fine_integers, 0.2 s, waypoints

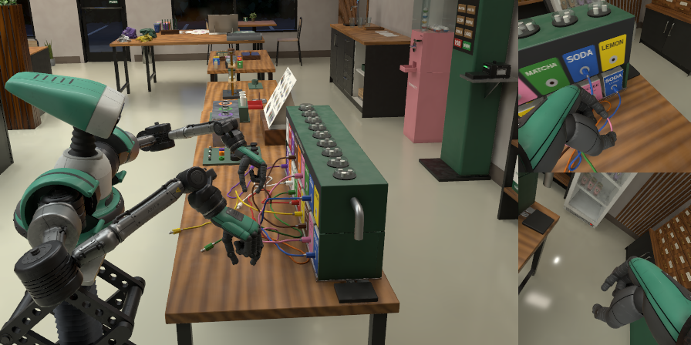R 474 -328 263, 1 0 -100, 99 -17 1, 14, tips 15 27 124, 15 67 125, 7 43 74, -10 40 66, -21 39 59. L 507 156 233, -14 -48 -87, -99 13 8, 13, tips 15 -27 124, 15 -67 126, 7 -43 74, -10 -40 66, -22 -39 59. Base. Camera 469 -1383 875, 4 93 -36, 100 -5 -2
47447,-32829,26340,23982,20159,104,1356,1531,2657,12425,1479,6710,12504,656,4317,7370,-1026,4032,6583,-2102,3943,5949,50656,15606,23268,17811,-19961,3836,1324,1503,-2661,12404,1500,-6660,12553,674,-4309,7388,-1023,-3994,6565,-2161,-3929,5920,0,0,0

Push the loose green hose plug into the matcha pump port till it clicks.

47489,-32838,26333,23978,20158,106,1356,1510,2616,12415,1461,6664,12499,648,4284,7332,-1032,4018,6572,-2065,3949,5962,48700,15874,22934,14191,-22410,3031,1319,1493,-2584,12400,1460,-6665,12504,667,-4385,7316,-1030,-3992,6569,-2093,-3907,5848,-2,1,4
